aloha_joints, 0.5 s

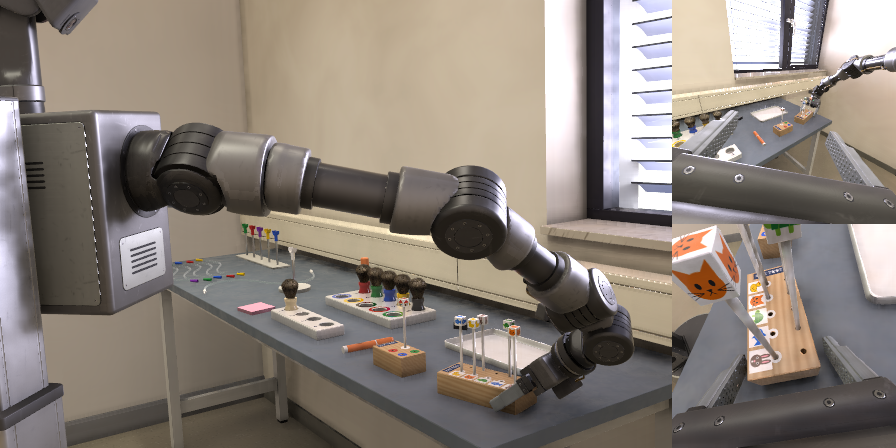R joints 41 80 -97 48 -6 74 -141, 346 -682 21, 39 66 -64, 86 -51 0, 94. L joints 46 32 -32 114 -51 13 -123, 495 29 330, 5 -100 -7, -98 -4 -17, 110. Torso joints 690. Camera -829 -696 478, 96 26 -13, 25 -97 -5
[0.804, 0.558, -0.562, 1.990, -0.896, 0.227, -2.151, 1.00, 0.721, 1.395, -1.692, 0.833, -0.112, 1.284, -2.454, 0.85, 0.690]

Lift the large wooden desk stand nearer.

[0.804, 0.558, -0.562, 1.990, -0.896, 0.227, -2.151, 1.00, 0.722, 1.400, -1.693, 0.842, -0.113, 1.279, -2.454, 0.45, 0.690]
